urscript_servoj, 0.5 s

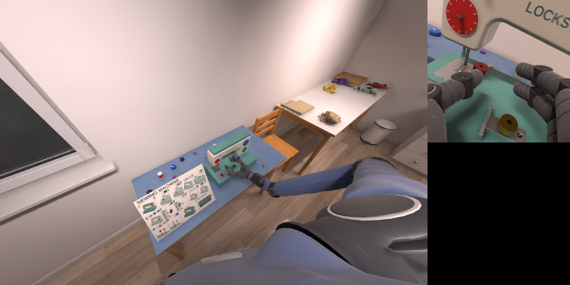R joints 28 63 -91 96 45 2 133, 699 -366 872, 88 43 -18, 46 -84 28, 43, tips 0 -33 177, 15 32 178, -15 32 178. Torso joints 927. Base. Head -20 45. Camera 131 -38 1745, 66 -24 -71, -34 -94 0
servoj([0.4921, 1.0931, -1.5821, 1.6795, 0.7787, 0.0362, 2.3174])
rq_move(183)
set_thumb([0.000, -0.033, 0.177])
set_index([0.015, 0.032, 0.178])
set_middle([-0.015, 0.032, 0.178])
set_torso([0.927])
set_base([0.000, 0.000, 0.0000])
set_head([-0.3494, 0.7845])

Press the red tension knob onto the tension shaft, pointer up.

servoj([0.5235, 1.0580, -1.5915, 1.6373, 0.7560, 0.0196, 2.3491])
rq_move(184)
set_torso([0.926])
